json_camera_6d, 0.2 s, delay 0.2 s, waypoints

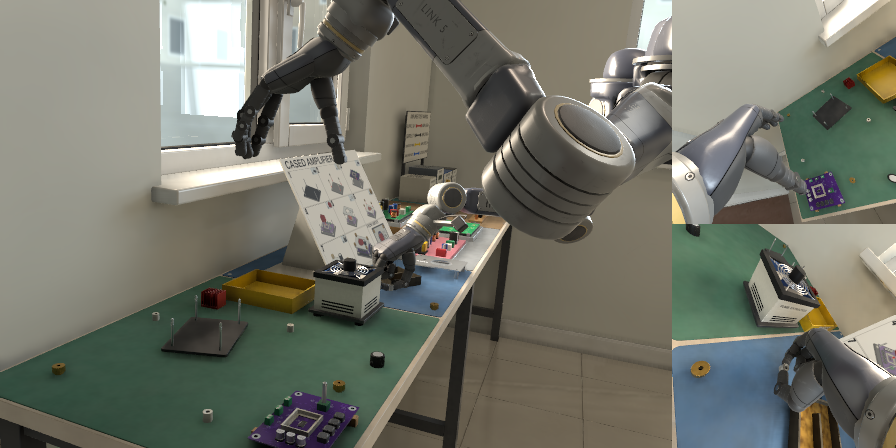R 110 142 1182, -14 98 17, -91 -6 -40, 0, tips 18 35 106, 19 56 108, 7 43 66, -10 41 58, -21 39 53. L -52 -91 704, -5 98 21, 95 11 -28, 96, tips 15 12 123, 21 -106 124, 4 -106 125, -13 -107 122, -28 -104 102. Base. Camera 386, 5 -98 -21
{"right": {"position": [0.110, 0.142, 1.182], "rotation": [0.382, 0.212, -0.900, -0.913, -0.062, -0.402], "gripper": 0.000, "thumb": [0.018, 0.035, 0.106], "index": [0.019, 0.056, 0.108], "middle": [0.007, 0.043, 0.066], "ring": [-0.010, 0.041, 0.058], "little": [-0.021, 0.039, 0.053]}, "left": {"position": [-0.052, -0.091, 0.704], "rotation": [0.300, -0.182, 0.936, 0.952, 0.111, -0.284], "gripper": 0.096, "thumb": [0.015, 0.012, 0.123], "index": [0.021, -0.106, 0.124], "middle": [0.004, -0.106, 0.125], "ring": [-0.013, -0.107, 0.122], "little": [-0.028, -0.104, 0.102]}, "base": [0.000, 0.000, 0.000]}

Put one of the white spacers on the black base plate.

{"right": {"position": [0.081, 0.016, 1.151], "rotation": [0.373, 0.210, -0.904, -0.917, -0.068, -0.394], "gripper": 0.000, "thumb": [0.018, 0.040, 0.103], "index": [0.020, 0.051, 0.105], "middle": [0.007, 0.045, 0.063], "ring": [-0.010, 0.041, 0.057], "little": [-0.021, 0.040, 0.052]}, "left": {"position": [-0.052, -0.091, 0.704], "rotation": [0.300, -0.181, 0.936, 0.952, 0.112, -0.284], "gripper": 0.096, "thumb": [0.015, 0.012, 0.123], "index": [0.021, -0.106, 0.124], "middle": [0.004, -0.106, 0.125], "ring": [-0.013, -0.107, 0.122], "little": [-0.028, -0.104, 0.102]}, "base": [0.000, 0.000, 0.000]}
